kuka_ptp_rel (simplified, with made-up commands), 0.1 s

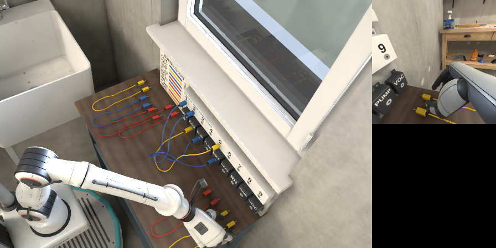R joints 40 12 101 -37 23 85, 612 -467 48, 62 -3 -79, -5 -100 -1, 20, tips 21 37 176, 22 96 177, 9 62 105, -14 57 94, -30 55 84. Torso joints 179. Base. Camera 226 -631 1248, 35 43 -83, 83 -56 7

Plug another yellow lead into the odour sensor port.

PTP_REL {A1 -0.31, A2 0.91, A3 -0.30, A4 -1.89, A5 -0.08, A6 2.33}
GRIP(17.1)
SET_thumb({thumb_x 0.1, thumb_y 1.7, thumb_z 0.6})
SET_index({index_x -0.8, index_y -1.7, index_z 0.3})
